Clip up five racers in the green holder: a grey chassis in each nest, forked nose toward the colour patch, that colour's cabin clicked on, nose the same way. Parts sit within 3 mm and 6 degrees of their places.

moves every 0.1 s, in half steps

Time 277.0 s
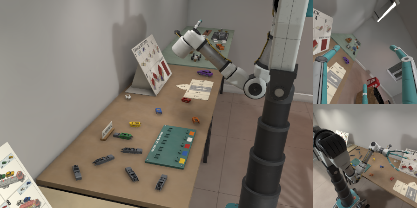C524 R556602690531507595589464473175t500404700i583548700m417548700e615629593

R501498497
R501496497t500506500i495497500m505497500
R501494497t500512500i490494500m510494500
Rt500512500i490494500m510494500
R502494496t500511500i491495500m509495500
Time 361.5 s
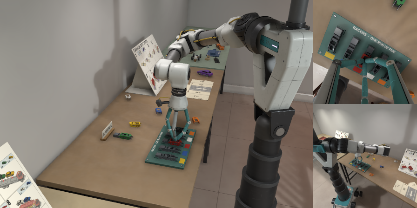C524 R528678557500600500525500597004t500491698i508504698m494504697e542594644

R503518498t500495502
R502522499t500494502i505503502m494503502
R502524499t500493503i506503503m493504503
Rt500492503i507503503
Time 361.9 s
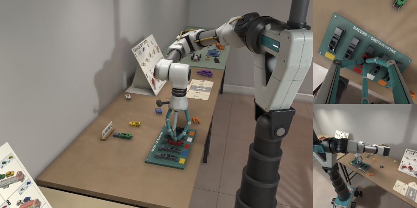C524 R528678557499600500525501597006t500491697i508505697m492505697e543594644

Rt500491504i508504504m492504504
Rt500489504m491504504
Rt500488504i509504504m490505504
Ri510504505m489505505
R503512501t500480504i516508505m483509505
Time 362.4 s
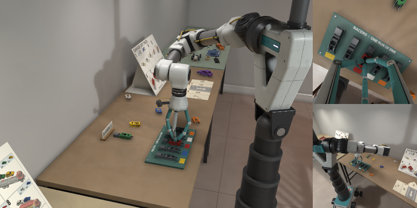C524 R528678557499600500525501597006t500491698i508505698m492505697e543594644

R503498501t500472504i524512505m476513505
R503474515502506506500t500466502i531517503m469517503
R499444542501516516500t500488499i530516502m470517502
R496426577501530526500t500504498i510506499m488507499
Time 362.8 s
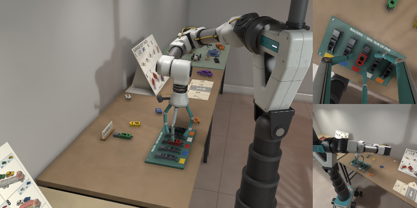C524 R527675560497600500528501596073t500458700i537521701m462521701e544592646

R494430610501546533500t500510499i493497499m507496499
R490452632501558533500i487494499m513493499
R486472644500564532500i490495499m511494499
R482484649501568526500t500501500
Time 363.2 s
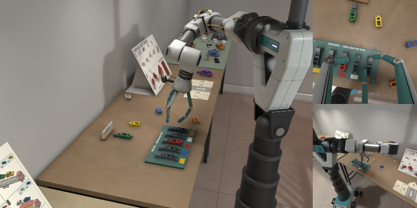C524 R524666584477597505558510581052t500468699i528516700m471516700e563572660

R479490652501570519500
R477494653499572513500e602400518
R476498654497572507500e589414510
R476502651494568506500e580430504
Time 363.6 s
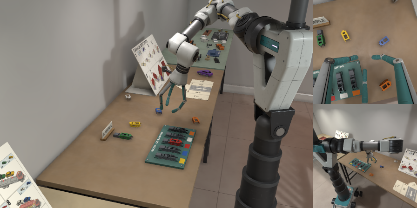C524 R520665607474596514582515555051t500468699i528516700m472516700e580554664

R477506648494566506500
R480512632496556508500
R485518607497544507500
R490520574500528507500
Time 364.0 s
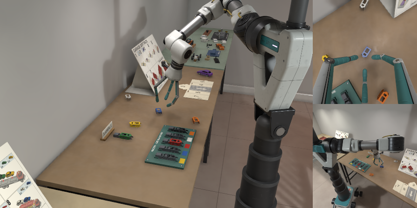C524 R516667632476595519596520521051t500468699i527516700m472516700e589547664

R496518541501516504500
R500512517
hold
hold
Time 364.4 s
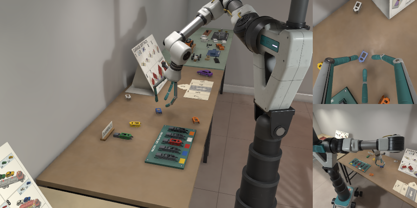C524 R515670636476595521596521517051t500468699i527516700m472516700e589547664

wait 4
R501498497
hold
hold
R499500498498500497500
R497504502494500494500
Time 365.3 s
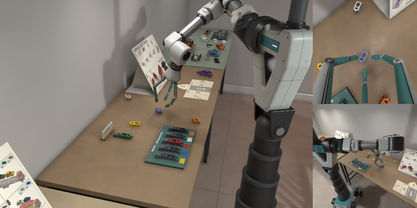C524 R515670636476595521596521517051t500468699i527516700m472516700e589547664

R492512506488500486500
R486518512481498479500
R482524512478498474500
R480528513477498472500
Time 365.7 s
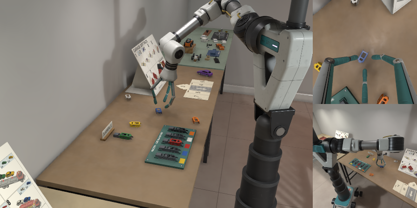C524 R514673637484598514598513516051t500468699i527516700m472516700e586549664

R482534510479498476500
R486538507482500481500
R492536503488500489500
R498530501494500494500
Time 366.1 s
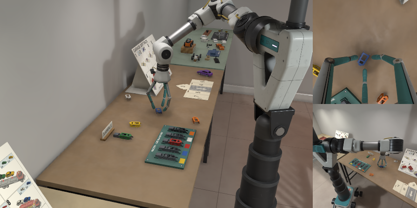C524 R512680638499600501599501516051t500468699i527516700m472516700e580555664

R502524499
R502516499
R502510499
hold
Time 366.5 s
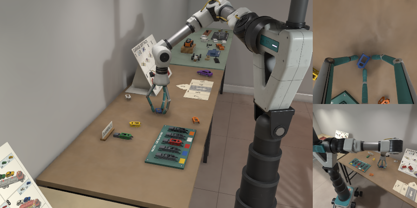C524 R511683638500600500599500516051t500468699i527516700m472516700e579557664

hold
hold
Rt500510500i490494500m510494500
Ri488493500m512493500
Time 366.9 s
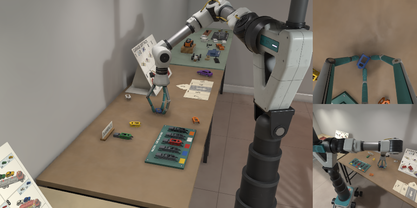C524 R512684638500600500599500516039t500474700i522513700m478513700e579557664

Rt500507500
Rt500505499i492495499m508495499
Rt500507499i491492498m510493498
Rt500510498i490490497m510491498
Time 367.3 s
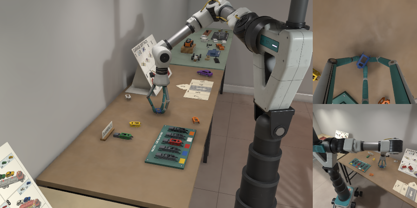C524 R511684638500600500599500516026t500474700i513510700m487510700e579557664

Rt500513497i492489497m508490497
Rt500517496i496490497m503490498
Rt500520495i502490498m498490498
hold
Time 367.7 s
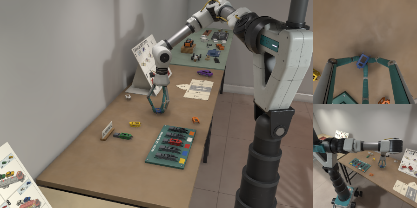C524 R511684638500600500599500516024t500475700i512509699m489510699e579557664

hold
hold
R503488498
R504474495
